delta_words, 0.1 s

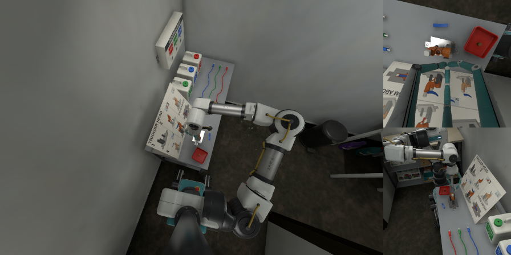R 15 869 284, -1 100 7, -58 5 -81, 7, tips 0 -7 200, 7 4 199, -13 8 200. Camera 987, 0 93 36, 100 0 0

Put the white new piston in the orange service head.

R right 10 up 8 away 6 tipaway 2 cw 12 tipleft 1 close 7t500505499i497498498m507494498
